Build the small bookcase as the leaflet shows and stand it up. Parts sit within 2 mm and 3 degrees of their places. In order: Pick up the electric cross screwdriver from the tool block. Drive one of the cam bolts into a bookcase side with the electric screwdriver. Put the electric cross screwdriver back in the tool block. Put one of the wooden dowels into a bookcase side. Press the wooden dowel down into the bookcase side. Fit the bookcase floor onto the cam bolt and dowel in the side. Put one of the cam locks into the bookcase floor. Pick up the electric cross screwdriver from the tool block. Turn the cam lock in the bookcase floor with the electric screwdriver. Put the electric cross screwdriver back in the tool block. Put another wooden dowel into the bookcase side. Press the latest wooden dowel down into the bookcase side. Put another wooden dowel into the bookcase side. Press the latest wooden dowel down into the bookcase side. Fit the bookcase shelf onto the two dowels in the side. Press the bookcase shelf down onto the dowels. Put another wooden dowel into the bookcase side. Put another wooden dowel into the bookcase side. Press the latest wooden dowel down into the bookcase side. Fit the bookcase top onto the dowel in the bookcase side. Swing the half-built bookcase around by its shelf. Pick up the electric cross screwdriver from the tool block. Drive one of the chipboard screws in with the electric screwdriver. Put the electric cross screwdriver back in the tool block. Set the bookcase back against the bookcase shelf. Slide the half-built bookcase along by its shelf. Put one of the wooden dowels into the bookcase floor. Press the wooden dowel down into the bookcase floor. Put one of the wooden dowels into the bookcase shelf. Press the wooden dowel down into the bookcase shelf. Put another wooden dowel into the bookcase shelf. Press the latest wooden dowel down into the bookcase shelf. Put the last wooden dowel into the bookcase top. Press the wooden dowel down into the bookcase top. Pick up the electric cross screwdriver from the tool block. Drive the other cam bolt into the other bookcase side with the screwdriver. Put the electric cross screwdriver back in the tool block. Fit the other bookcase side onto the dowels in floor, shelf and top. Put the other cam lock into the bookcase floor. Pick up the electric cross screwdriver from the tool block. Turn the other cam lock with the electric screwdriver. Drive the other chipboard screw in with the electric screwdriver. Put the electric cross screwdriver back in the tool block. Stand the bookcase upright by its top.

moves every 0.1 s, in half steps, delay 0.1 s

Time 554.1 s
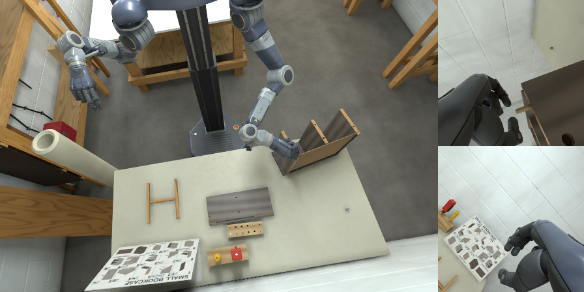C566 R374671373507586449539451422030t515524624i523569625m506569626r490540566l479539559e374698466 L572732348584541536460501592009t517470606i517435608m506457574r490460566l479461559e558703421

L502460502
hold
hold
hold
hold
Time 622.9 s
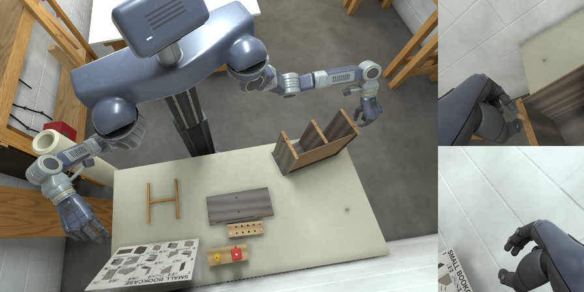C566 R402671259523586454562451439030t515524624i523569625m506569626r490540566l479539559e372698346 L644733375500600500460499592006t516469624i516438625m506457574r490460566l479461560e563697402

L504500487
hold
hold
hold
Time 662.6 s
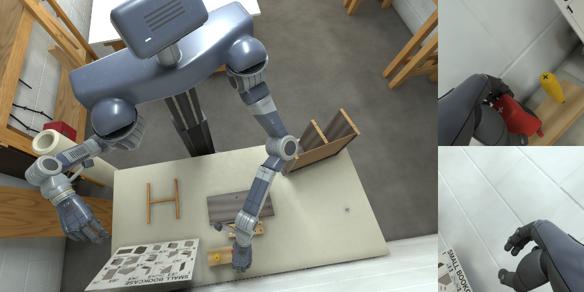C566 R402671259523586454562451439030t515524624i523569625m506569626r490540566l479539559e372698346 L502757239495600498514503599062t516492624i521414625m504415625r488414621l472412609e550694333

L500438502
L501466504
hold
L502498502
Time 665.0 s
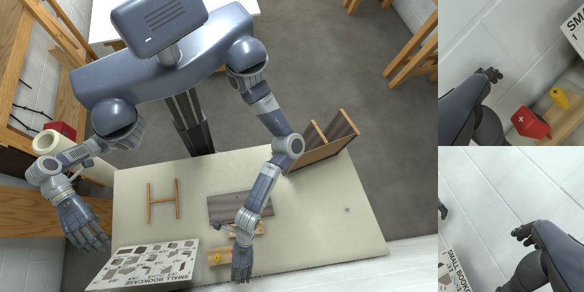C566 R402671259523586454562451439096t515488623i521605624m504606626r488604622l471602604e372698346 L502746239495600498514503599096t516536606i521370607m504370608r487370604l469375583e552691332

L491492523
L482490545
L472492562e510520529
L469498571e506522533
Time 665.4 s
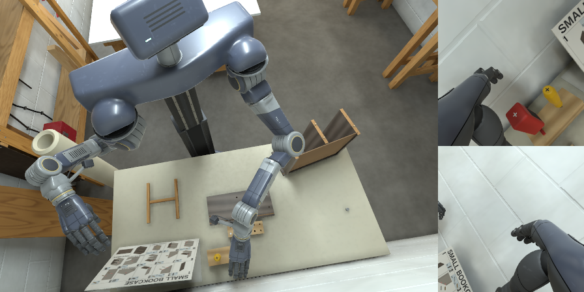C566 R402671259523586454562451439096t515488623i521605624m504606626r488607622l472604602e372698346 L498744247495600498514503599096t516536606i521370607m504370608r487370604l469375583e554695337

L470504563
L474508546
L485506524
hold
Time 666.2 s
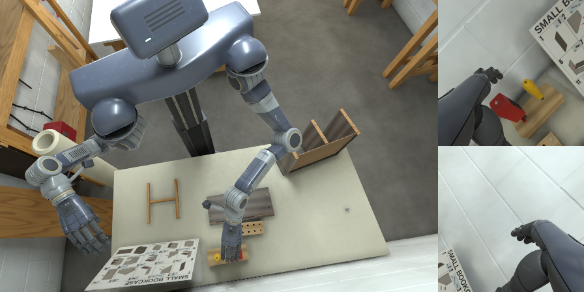C566 R402671259523586454562451439096t515488623i521605624m504606626r488607622l472604602e372698346 L493745257495600498514503599096t516536606i521370607m504370608r487370604l469375583e553699342

B493504490
B488507482
B483510474
B478513466
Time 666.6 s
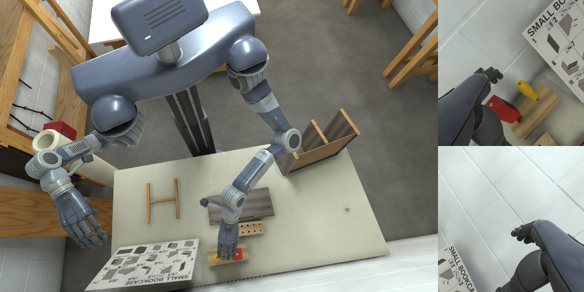C566 R396672267521586453559451436096t515488623i521605624m504606626r488607622l472604602e371698356 L488745260495600498519503598096t516536606i521370607m504370608r487370604l469375583e552699343

B474516460
B470518454
B467521448
B463523442
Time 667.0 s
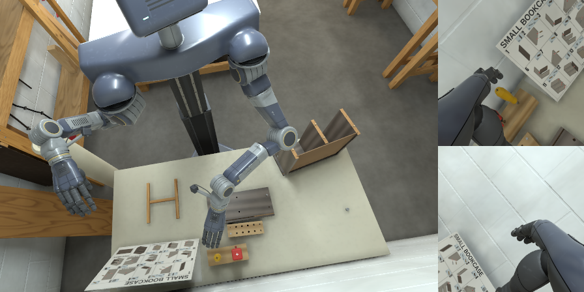C566 R384671292514586450549451428096t515488623i521605624m504606626r488607622l472604602e371698384 L473745273495600499532503595096t516536606i521370607m504370608r487370604l469375583e549699346

B460526436
B457528431
B455530428
B453531425
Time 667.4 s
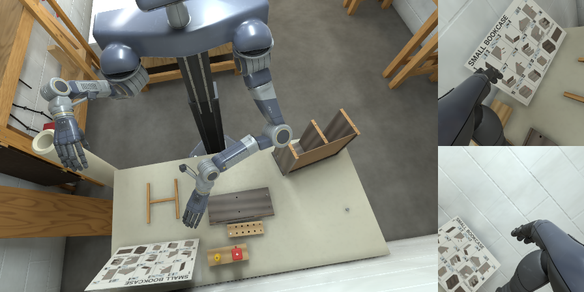C566 R372671331504586449533450420096t515488623i521605624m504606626r488607622l472604602e379698423 L456745294495600500551503586096t516536606i521370607m504370608r487370604l469375583e545699350

B451532422
B450533419
B449534418
B449535417
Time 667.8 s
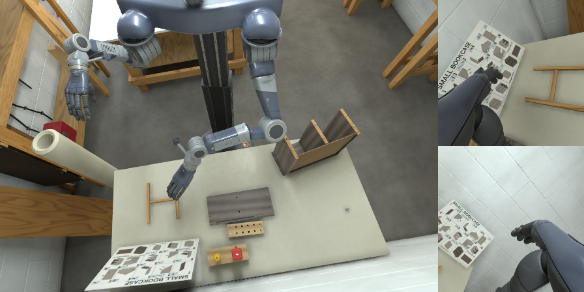C566 R369671380491586449513450414096t515488623i521605624m504606626r488607622l472604602e398698467 L441745323495600501571503571096t516536606i521370607m504370608r487370604l469375583e541699356

B448534417
B449534418
B450533420
B451533421
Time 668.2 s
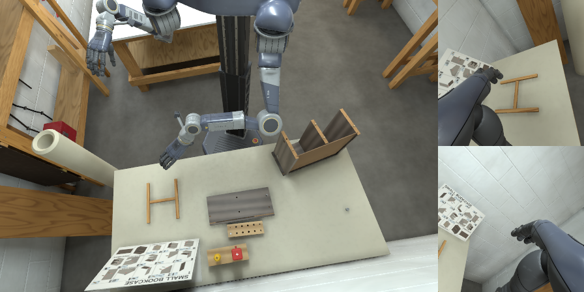C566 R379671429479586453491450414096t515488623i521605624m504606626r488607622l472604602e428698506 L434745356495600502586503551096t516536606i521370607m504370608r487370604l469375583e539699362

B452531424
B455530427
B457528432
B460526436
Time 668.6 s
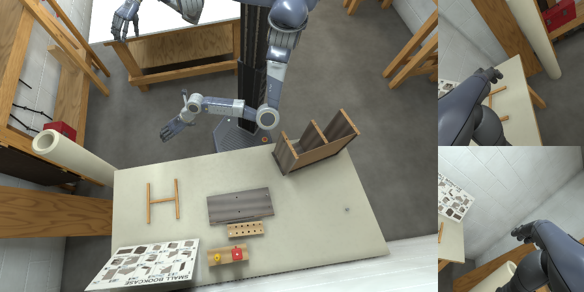C566 R397671469469586459472450418096t515488623i521605624m504606626r488607622l472604602e463698534 L435745386496600503595503531096t516536606i521370607m504370608r487370604l469375583e538699369

B463523441
B467521447
B470518453
B474516460
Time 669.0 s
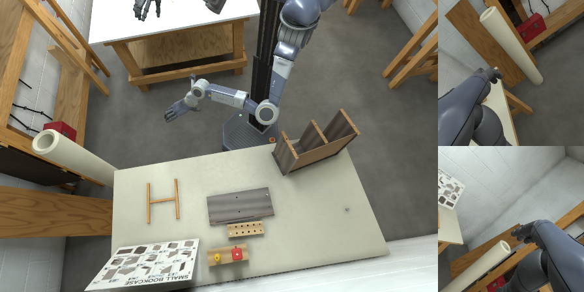C566 R417671496462586465459450424096t515488623i521605624m504606626r488607622l472604602e492698549 L440745408497600504599503514096t516536606i521370607m504370608r487370604l469375583e539699374

B479513467
B483510474
B488507481
B493504488
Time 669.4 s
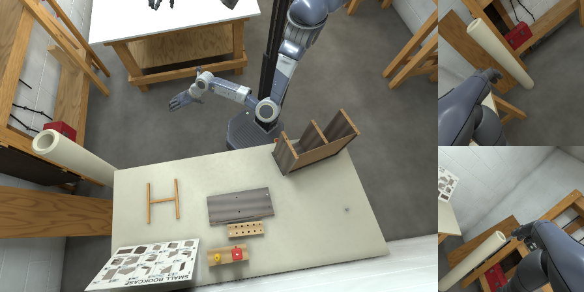C566 R428671508459586468453450427096t515488623i521605624m504606626r488607622l472604602e507698554 L444745418497600504600503506096t516536606i521370607m504370608r487370604l469375583e539699376

hold
hold
hold
hold
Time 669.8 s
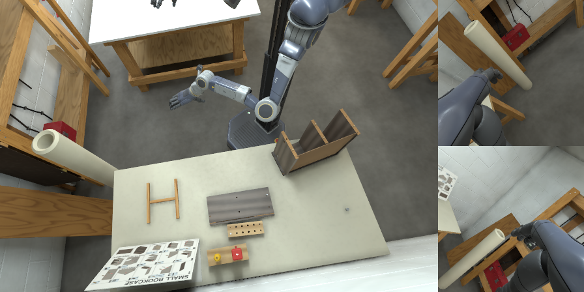C566 R428672509459586469452451428096t515488623i521605624m504606626r488607622l472604602e509698555 L444745419497600504600503505096t516536606i521370607m504370608r487370604l469375583e539699376

hold
hold
hold
hold
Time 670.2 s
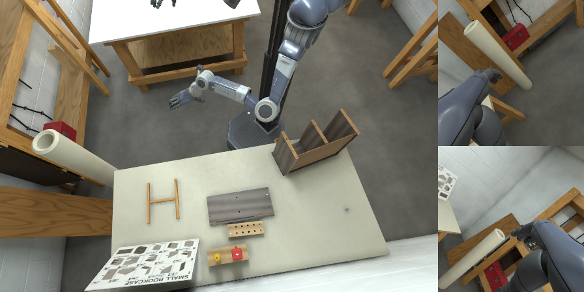C566 R429671509459586469452450428096t515488623i521605624m504606626r488607622l472604602e509698555 L444745419497600504600503505096t516536606i521370607m504370608r487370604l469375583e539699376

hold
hold
R504500499 L504500499
R506506499e500508500 L504506499e500508500
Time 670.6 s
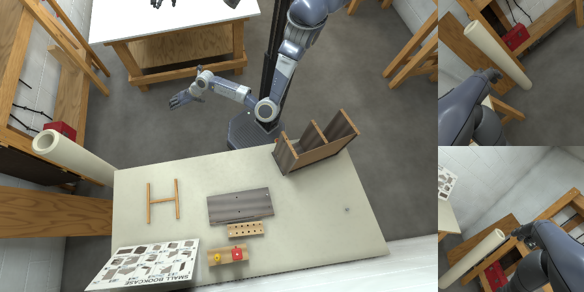C566 R428672509459586469452451428096t515488623i521605624m504606626r488607622l472604602e509698555 L444745419497600504600503505096t516536606i521370607m504370608r487370604l469375583e539699376

R506518499e500522500 L504520499e500522500
R504532499e498534500 L504534499e498534500
R502544500e501544496 L502544500e500542502
R502552500e505548491 L502550500e501544504
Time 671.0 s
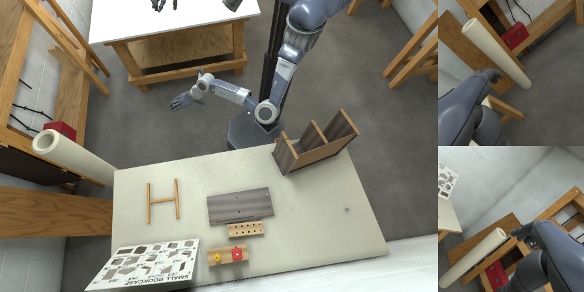C566 R429679509459586469452450428096t515488623i521605624m504606626r488607622l472604602e509705554 L444753419497600504600503505096t516536606i521370607m504370608r487370604l469375583e539706376

R502546502e503544496 L502546502e500542502
R504538501e500540500 L504540499e500540500
R506536499e498538502 L504536499e500540500
R504536497e498540502 L504536499e500540500
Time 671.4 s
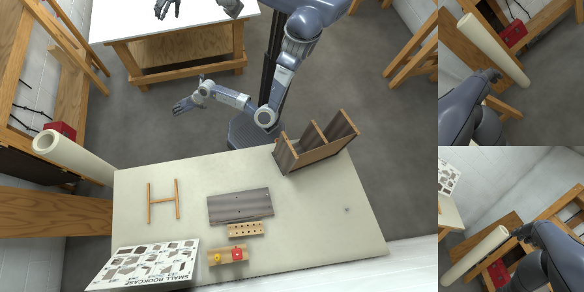C566 R429689509459586469452450428096t515488623i521605624m504606626r488607622l472604602e509715553 L444763419497600504600503505096t516536606i521370607m504370608r487370604l469375583e540715377

R504536499e498538502 L502536500e498538498
R504538499e498540502 L502538500e498538500
R504538499e498540502 L502538500e498540500
R504538499e498540502 L502540500e500542500
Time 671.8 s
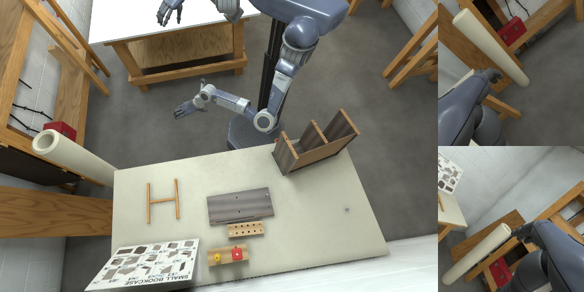C566 R429697509459586469452451428096t515488623i521605624m504606626r488607622l472604602e509724553 L444771419497600504600503505096t516536606i521370607m504370608r487370604l469375583e540724377

R504536499e499538504 L502536500e500540498
R502528500e495532511 L504528499e497538496
R502516500e495520509 L504516499e497524496
L502504500
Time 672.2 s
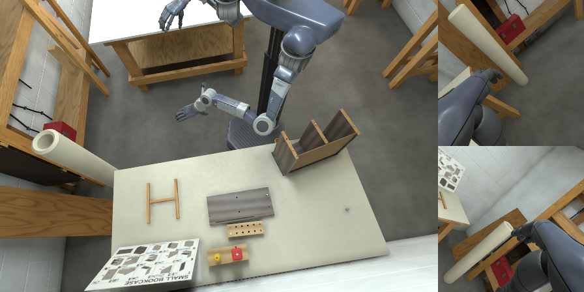C566 R428704509459586469452451428096t515488623i521605624m504606626r488607622l472604602e509730555 L444778419497600504600503505096t516536606i521370607m504370608r487370604l469375583e539731376

hold
hold
hold
hold
Le492482485
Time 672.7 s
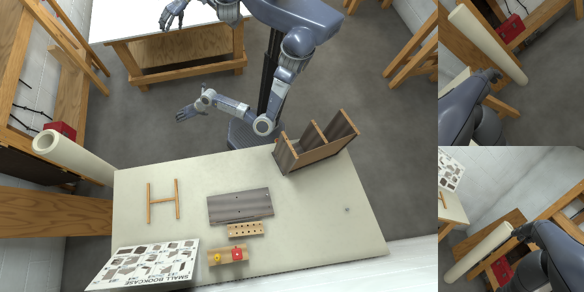C566 R429704509459586469452451428096t515488623i521605624m504606626r488607622l472604602e509730555 L444778419497600504600503505096t516536606i521370607m504370608r487370604l469375583e539731376

R504498499 Le482464470
Le477456467
Le476454469
Le481464478
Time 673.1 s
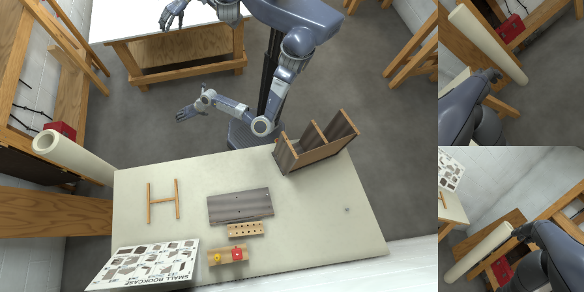C566 R429704509459586469452451428096t515488623i521605624m504606626r488607622l472604602e509730555 L444778419497600504600503505096t516536606i521370607m504370608r487370604l469375583e535722369

hold
hold
R504514481497506492500t500509501i500496501m500496499r500495500l500497502 L502504471500490500500
R505530461494510483500t500516502i500488501m500488500r500488500l501491505 L502508439500480500500
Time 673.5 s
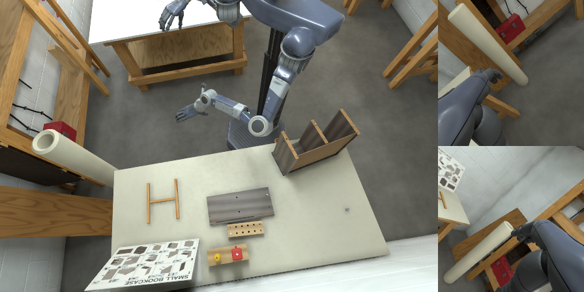C566 R429704509460586469451451428096t515488623i521605624m504606626r488607622l472604602e509731554 L444778418497600504600503506096t516536606i521370607m504370608r487370604l469375583e535721368

R505540445491514475500t500515501i500487501m500488500 L501512415500472498500e525502489
R506548437490518471500t500512500i500489500m500488500r500490499l501491504 L501514403500468498500e525500489
R505550435490518471500t500511500i500489500m500488500r500489500l500492503 L502516397500466500500e525504491
R505550435490518471500t500512500i500489500m500488500r500489500l500491502 L504516397500466500500e523506493
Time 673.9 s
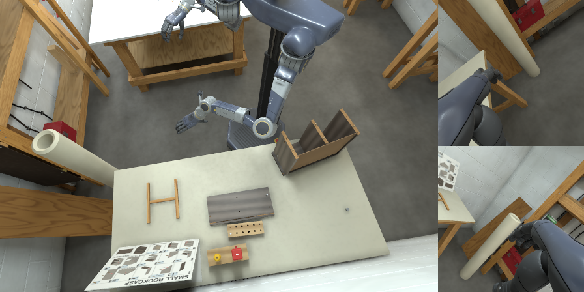C566 R429714496473590466434457438070t515506625i521590626m504591625r488593622l473594608e508735550 L444781399497600504596502527096t516536606i521370607m504370608r487370604l469375583e540722366

R505550435488518469500t500506500i500489500m500488500r499488500l500489501 L509516398500466498500e521504493
R504550437488520469500t500504500i500496500m500495500r499490500l500495500 L513516399500466498500e520504495
R504550437490520469500t500502500i500495500m500495500r500495500l500496500 L519518399500466498500e520504495
R504550437490518469500t500503500r500497500l500496500 L523518400500466498500e520504495
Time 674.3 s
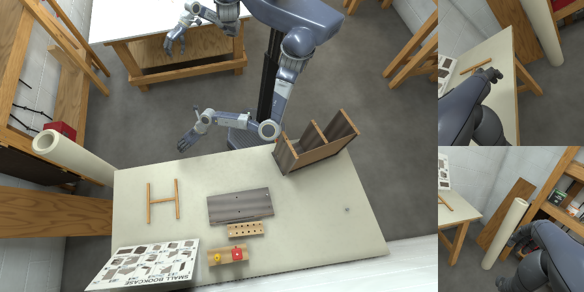C566 R430725482490591461418470452050t515514625i521579626m504579625r487579622l473583609e505740543 L445784377497600503586500551096t516536606i521370607m504370608r487370604l469375583e545722364

R504552437490518471500t500500499i500498500m500499500e489528451 L529518403500466500500e520504495
R504552437488518471500t500507499i500495499m500497499l500498500e495530444 L534516405500466500500e522502495
R506552437488518469500t500501500i500500499m500499500r500499500 L538516404500468498500e520502495
R506554437490520469500i500501500 L542516406500468498500e518502498
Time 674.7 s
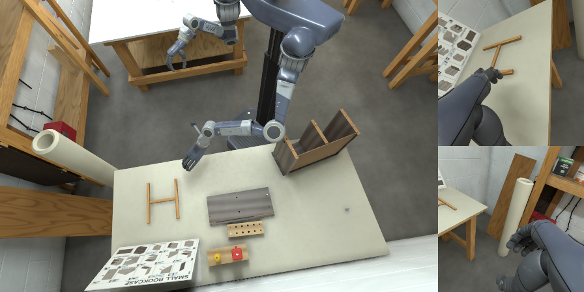C566 R431737467505588453407487466042t515519624i521574625m504576625r487577622l473579609e503746532 L452789355497600503570499572096t516536606i521370607m504370608r487370604l469375583e550723363

R510552438490520471500 L546516409500468500500e520502497
R518552437490518471500 L551516412500468500500e518502496
R530550435490518469500 L557516416498468498500e518504498
R540548434490518469500 L560516417498468498500e516502498
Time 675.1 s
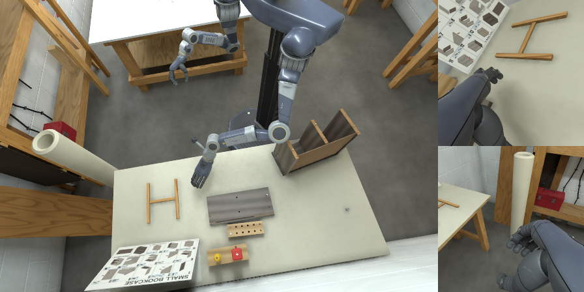C566 R434749452518582445402508480044t515518624i521577625m504576625r487577622l473579609e505749524 L462793335498600503550498586096t516536606i521370607m504370608r487370604l469375583e555724363

R546548433488518469500 L564516421500468498500e516502498
R546548433488520469500 L567514425500466498500e516502498
R546548433488520469500 L571516428498468498500e516502500
R546546433488518469500 L575516429498468498500e518500500
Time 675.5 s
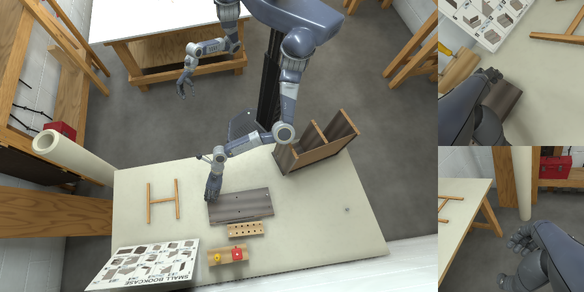C566 R444759436527571435405529492044t515518624i521577625m504576625r487577622l473579609e505749524 L476796317498600502527498596096t516536606i521370607m504370608r487370604l469375583e559724362

R548548433490518469500 L578516435498468498500e518500498
R548548433490518469500 L581516439498468498500e516502498
R547548431488518469500 L583514442498470498500e516502500
R548548433488518469500 L582514449500470498500e514500500
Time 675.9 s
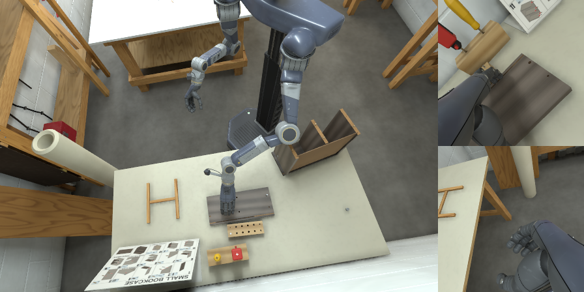C566 R454769421533558426414550501044t515518624i521577625m504576625r487577622l473579609e504750520 L493800302499600501503499600096t516536606i521370607m504370608r487370604l469375583e563725362

R546548437490520469500 L571512460500474498500e510500499
R547546443490520469500 L555508471498482498500e506500499
R547544457488518469500 L530502484498490498500
R547544474488518469500 L510500497
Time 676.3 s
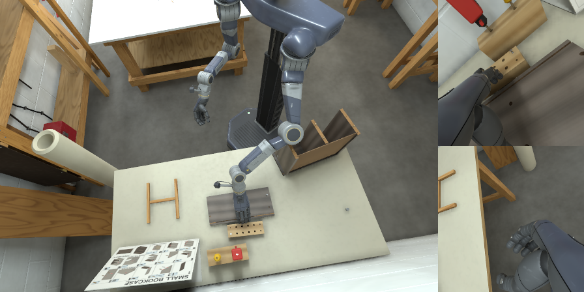C566 R465779406534544417428569508044t515518624i521577625m504576625r487577622l473579609e503750517 L507803293500600500487500599096t516536606i521370607m504371609r487370604l469375583e566725362

R546544484490518469500
R549542487490518469500 Lm500498499
R549540487490520469500 Lm500499499
R549540487488520469500
